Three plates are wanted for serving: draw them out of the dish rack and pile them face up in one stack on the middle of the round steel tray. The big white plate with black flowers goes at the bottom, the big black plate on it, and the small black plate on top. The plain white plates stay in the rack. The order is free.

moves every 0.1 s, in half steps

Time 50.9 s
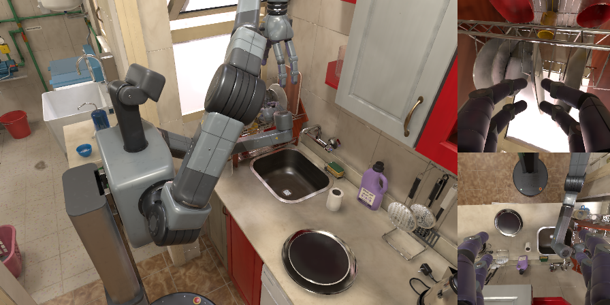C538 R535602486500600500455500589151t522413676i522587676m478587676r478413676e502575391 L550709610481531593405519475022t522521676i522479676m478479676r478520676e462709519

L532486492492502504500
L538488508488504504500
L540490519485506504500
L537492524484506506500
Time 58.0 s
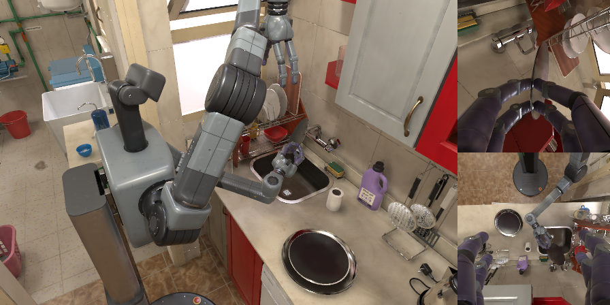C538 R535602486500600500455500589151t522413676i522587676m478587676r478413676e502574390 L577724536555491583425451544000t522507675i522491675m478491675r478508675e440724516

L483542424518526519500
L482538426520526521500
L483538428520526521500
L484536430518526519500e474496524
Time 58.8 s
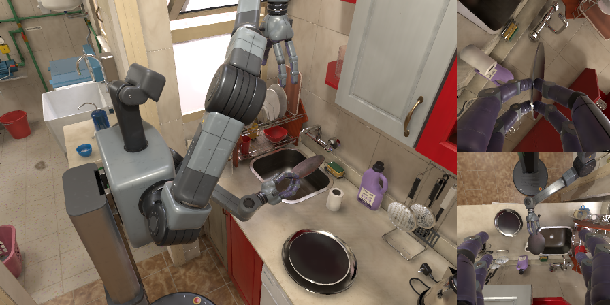C538 R535602486500600500455500589151t522413676i522587676m478587676r478413676e502575391 L571741502585494553464420548000t522507675i522491675m478491675r478508675e427724523

L489528433518524519500e488492514
L492528432518526519500
L492526432518526519500
L492526432518526519500t500480489i500530484r500469481
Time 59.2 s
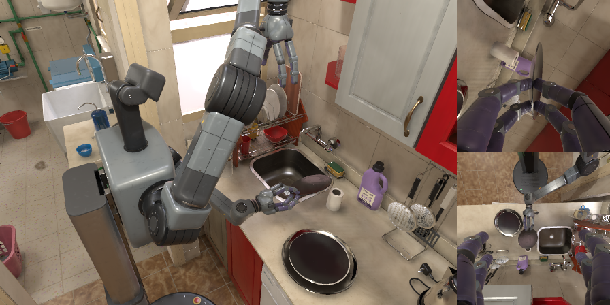C538 R535602486500600500455500589151t522413676i522587676m478587676r478413676e502574390 L569748486593502536487410541000t522507675i522491675m478491675r478508675e425723526

L495522432517526518500
L495522432517526518500
L497522433518526519500
L499522432518526519500
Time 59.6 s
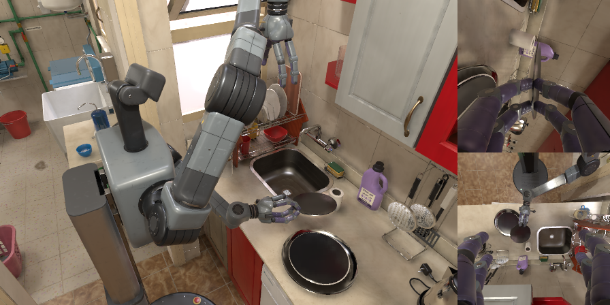C538 R535602486500600500455500589151t522413676i522587676m478587676r478413676e502574390 L568754471597514518508405530000t522508675i522491675m478491675r478508675e426722527

L502518432517526518500e520492506
L502516432517526518500
L505518431517526518500
L506516430517526518500
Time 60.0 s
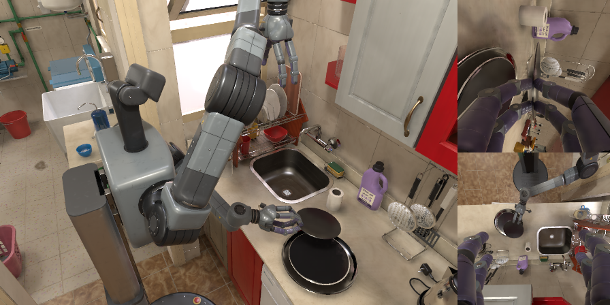C538 R535602486500600500455500589151t522413676i522587676m478587676r478413676e502575391 L569759455596527502527405513000t522508675i522491675m478491675r478508675e431721527

L508514433517526518500
L506514437517524518500
L506510451513518513500
L504506465508512510500
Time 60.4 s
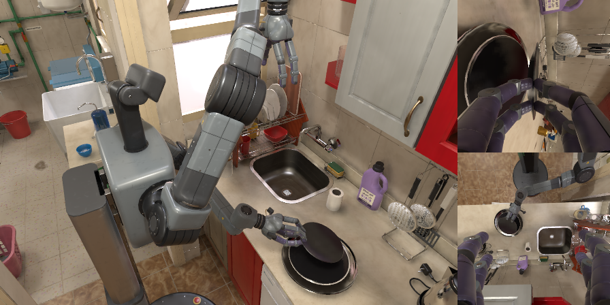C538 R535602485500600500455500589151t522413676i522587676m478587676r478413676e502575391 L571763441591540489540408497000t522508675i522491675m478492675r478508675e439719525

L502502482504506505500
hold
hold
hold
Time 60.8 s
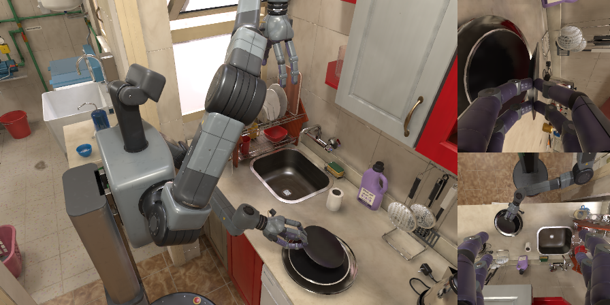C538 R535602486500600500455500589151t522413676i522587676m478587676r478413676e502575391 L571763439590543488542410494000t522508675i522491675m478492675r478508675e441718525

hold
hold
L501498498t500479488i500529485m500530483r500468480
hold
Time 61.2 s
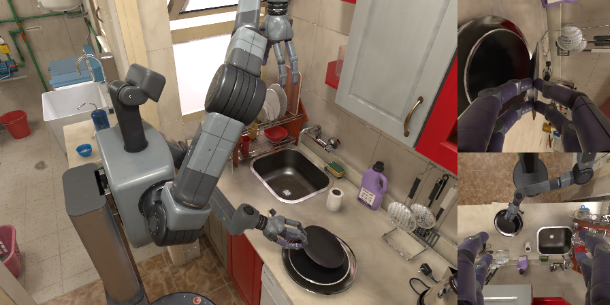C538 R535602486500600500455500589151t522413676i522587676m478587676r478413676e502575391 L571763439590543488542410494000t522508675i522491675m478492675r478508675e441718525

hold
hold
L500514500
L502532501500502500500
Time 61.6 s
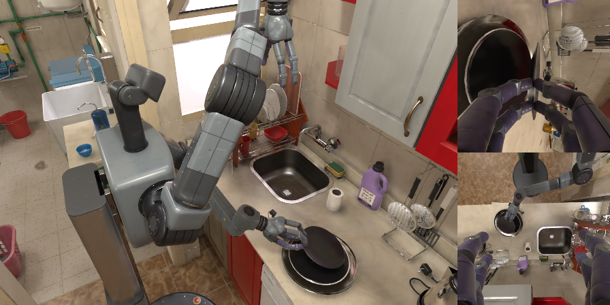C538 R535602486500600500455500589151t522413676i522587676m478587676r478413676e502575391 L572766439589543488543410494000t522508675i522491675m478492675r478508675e441718524

L500542500499502504500
L499542502502502508500
L494536501502500516500
L494528501503500524500
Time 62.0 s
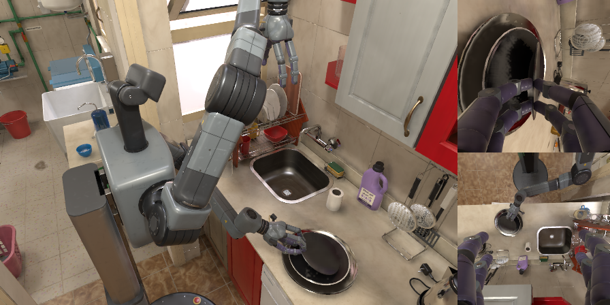C538 R535602486500600500455500589151t522413676i522587676m478587676r478413676e502575391 L571775439585552487551414493000t522508675i522491675m478492675r478508675e443719523

L494524498504500527500
L494528501504500527500
L494526501505500525500
L496522499504500522500
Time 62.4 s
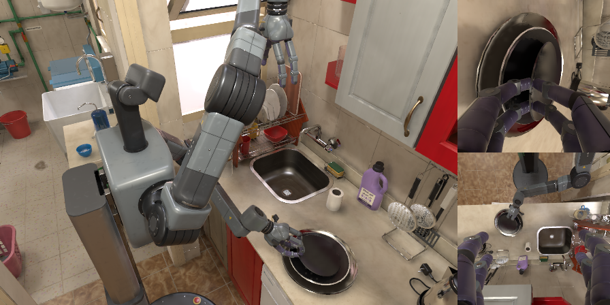C538 R535602486500600500455500589151t522413676i522587676m478587676r478413676e502575391 L570781439573567489566426490000t522507675i522491675m478491675r478507675e449715523

L498520499502500518500
L500516500502500516500
L500508500t501481490i500531483r500470482
hold
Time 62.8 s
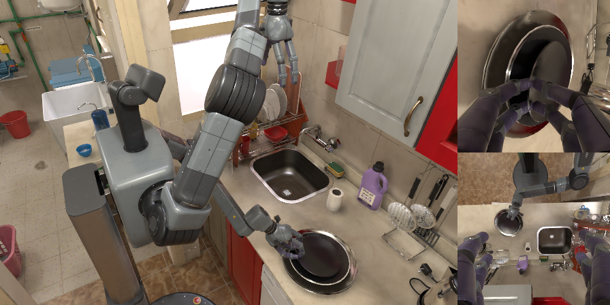C538 R535602485500600500455500589151t522413676i522587676m478587676r478413676e502575391 L569784439568573490572432489000t522506674i522490676m478490676r478507674e453713522

hold
L502500501501500503500t500486493i500524488m500524487r500477487
L504498501501498506500t500495498i500508497m500509497r500492497
L510496499503498517500t500501500i500499500m500499500r500501500
L513496499506500528500t500502500i500498500m500499500r500502500
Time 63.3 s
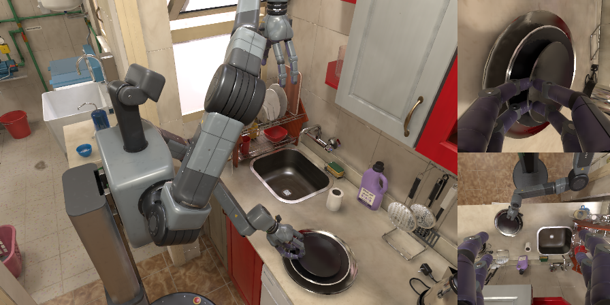C538 R535602486500600500455500589151t522413676i522587676m478587676r478413676e502575391 L570784439563577491576436489000t522507675i522488677m478488677r478507674e456712521

L513496499506500535500t500503500i500498499m500498499r500503500
L512494496504500537500t500504500i500497499m500498499r500504500
L512494496506500538500t500513501i500489499m500489499r500515501
L509496497506500538500t500513501i500488499m500487499r500515501
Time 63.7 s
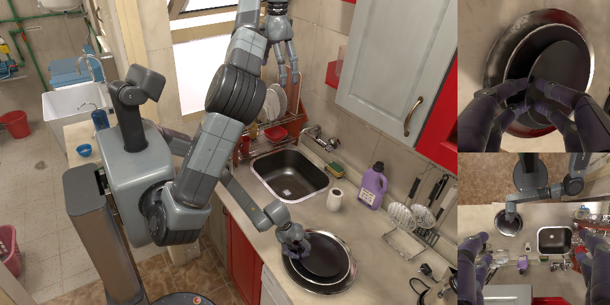C538 R535602486500600500455500589151t522413676i522587676m478587676r478413676e502575391 L572784439541591494590459487011t522513675i522483676m478484676r478512674e468705516

L506498499506500535500i500489499m500488499r500511501
L503500499505500532500i500493499m500492499
L490500501503500521500i500499500m500499500
L479496503502500508500t500501500i500503500m500503500
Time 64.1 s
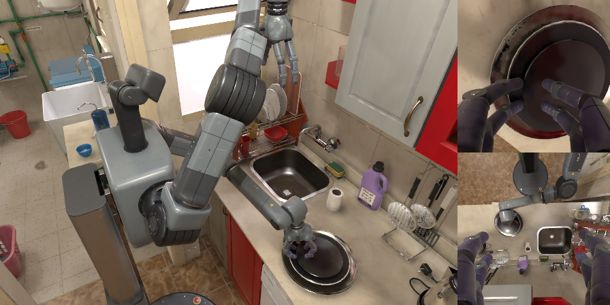C538 R536602485500600500455500589151t522413676i522587676m478587676r478413676e502575391 L571784438520598497597480486032t522523676i522472675m478472675r478523675e476701508

L472488506i500504501m500504501
L475480505499500497500
L492478502499500487500m500502500
L511476498498500477500i500501500
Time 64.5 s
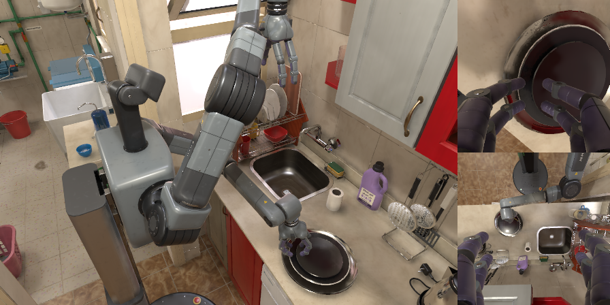C538 R535602486500600500455500589151t522413676i522587676m478587676r478413676e502575391 L567780439524597497596476486029t522524676i522476676m478476676r478523675e472702514

L521470497496500471500m500501500
L523462498494500465500
L524456507493494464500
L528454516492488466500
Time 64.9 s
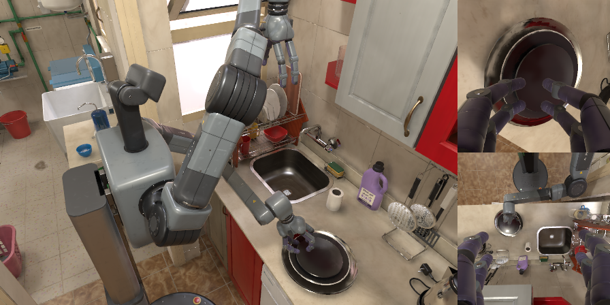C538 R536602485500600500455500589151t522413676i522587676m478587676r478413676e502575391 L573772439546588494588453489028t522524676i522476676m478476676r478523675e467703520

L536460536490482472500
L542466552488474478500
L545470562486470481500
L543472565485468483500
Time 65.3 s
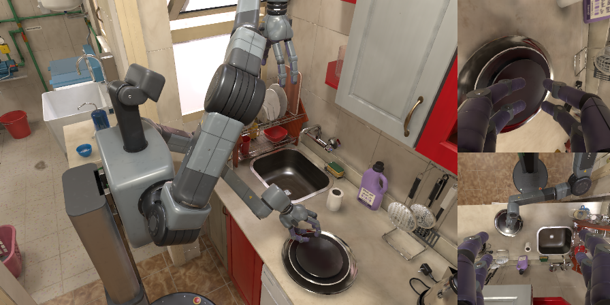C538 R535602486500600500455500589151t522413676i522587676m478587676r478413676e502575391 L582763450562578497578438509028t522524676i522476676m478476676r478523675e462704524

L539474567487468484500
L535472569489468483500
L532470572488468482500
L530470573487468484500
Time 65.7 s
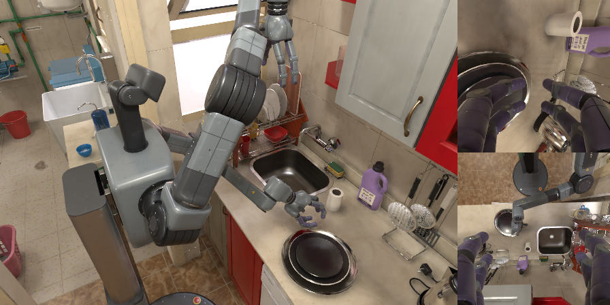C538 R535602486500600500455500589151t522413676i522587676m478587676r478413676e502575391 L591757465571570506565432533028t522524676i522476676m478476676r478523675e458706526

L531472576487468484500
L528474577489468483500
L524474576489468483500
L523472578487468484500
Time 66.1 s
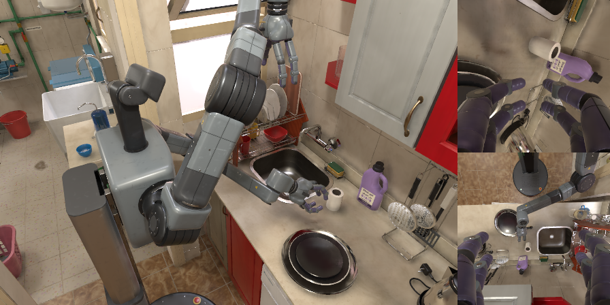C538 R535602486500600500455500589151t522413676i522587676m478587676r478413676e502575391 L597751483576563518546429554028t522524676i522476676m478477676r478523675e455708527

L518474577487468484500
L514474579489468483500
L513474581489468483500
L512476580487468484500
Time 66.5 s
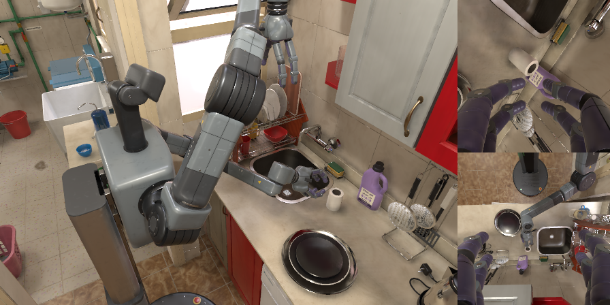C538 R535602486500600500455500589151t522413676i522587676m478587676r478413676e502575391 L601744501577556530523431569028t522524676i522476676m478477676r478523675e453709527

L507476579488468482500
L504474580489468483500
L503474579489470483500
L502472576491470482500
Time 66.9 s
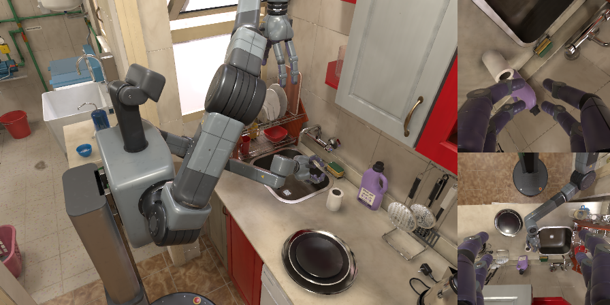C538 R535602486500600500455500589151t522413676i522587676m478587676r478413676e502575391 L602739519575550543497438578028t522524676i522476676m478476676r478523675e452710527

L498472575492468480500
L496470572492468480500
L493470572492470480500e502498501
L491466571493470478500e503496502
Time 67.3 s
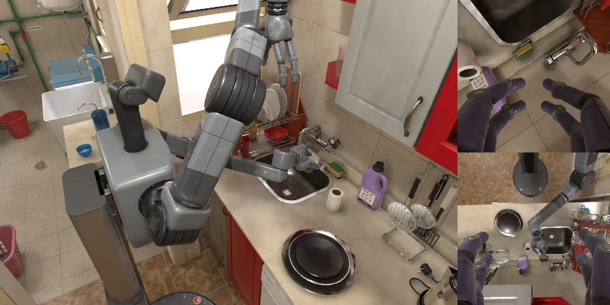C538 R535602485500600500455500589151t522413676i522587676m478587676r478413676e502575391 L601732536570543557470446578028t522524676i522476676m478476676r478523675e452711527

L487466570496468478500e503498499
L486466565496470478500
L482466563496470478500
L479464560496470478500
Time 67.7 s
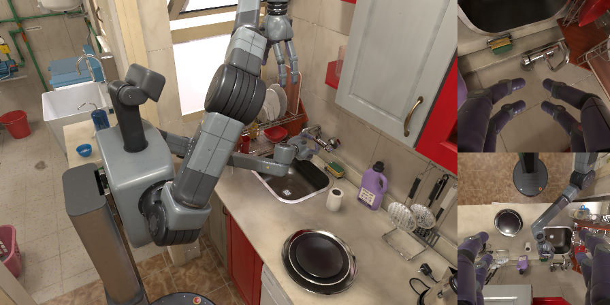C538 R535602486500600500455500589151t522413676i522587676m478587676r478413676e502575391 L597724552562535571444457570028t522524676i522476676m478477676r478523675e452711526

L476466558496470478500
L474466557497470476500
L471468555497470476500
L469470554497470476500
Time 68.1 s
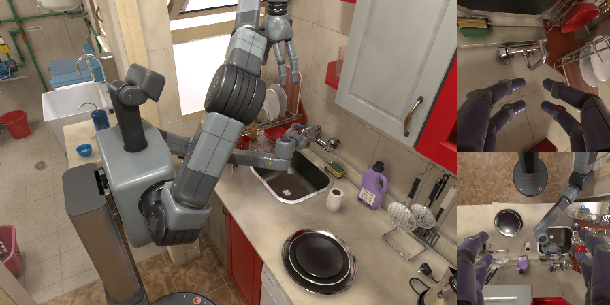C538 R535602486500600500455500589151t522413676i522587676m478587676r478413676e502575391 L591717565550528582423471557028t522524676i522476676m478476676r478523675e453711526

L466472552498470477500
L462474549497470479500
L462478547496470478500
L462480542497470476500
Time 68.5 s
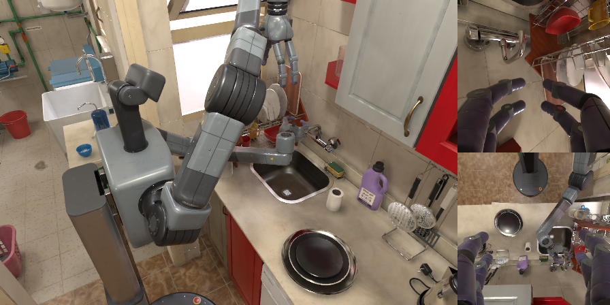C538 R535602486500600500455500589151t522413676i522587676m478587676r478413676e502575391 L583711576535523591408487538028t522524676i522476676m478477676r478523675e454710525

L461482541497470476500
L459482540496470478500
L458484534497470479500e513492499
L457488532497470479500
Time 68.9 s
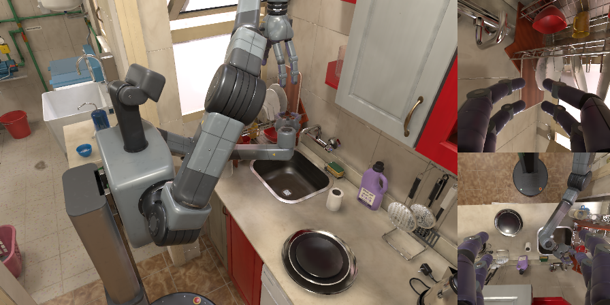C538 R535602486500600500455500589151t522413676i522587676m478587676r478413676e502575391 L573707585517521596402505517028t522524676i522476676m478477676r478523675e456710524

L458492530496470478500
L458494527496470478500
L458494523497470476500
L457498524496470478500
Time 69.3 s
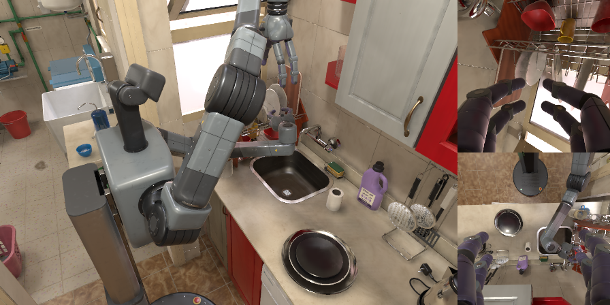C538 R535602486500600500455500589151t522413676i522587676m478587676r478413676e502575391 L563706592499523597403523494028t522524676i522476676m478477676r478523675e458709523

L454502537496472481500
L452506550497476483500
L460508553499486490500
L473506544
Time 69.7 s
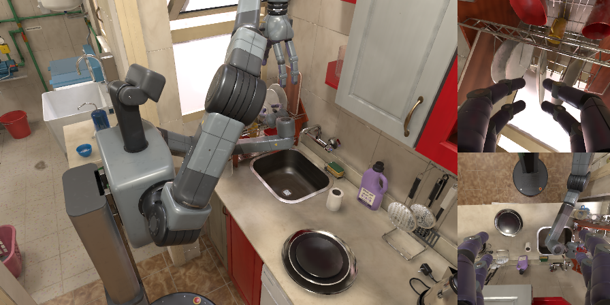C538 R535602485500600500455500589151t522413676i522587676m478587676r478413676e502575391 L553707601486526596409534478028t522524676i522476676m478476676r478523675e458708524

L486504524
L496500507500500500500
hold
hold
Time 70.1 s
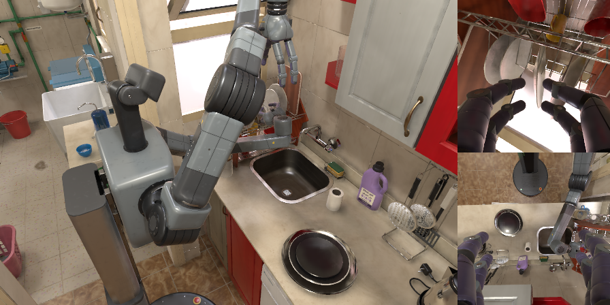C538 R535602486500600500455500589151t522413676i522587676m478587676r478413676e502575391 L551708604486526596409534477028t522524676i522476676m478477676r478523675e457709525

hold
hold
hold
L500502500
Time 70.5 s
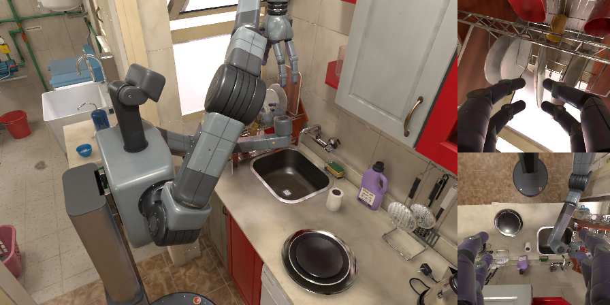C538 R535602486500600500455500589151t522413676i522587676m478587676r478413676e502575391 L551708604486526596409534477028t522524676i522476676m478476676r478523675e457709525

hold
hold
hold
hold
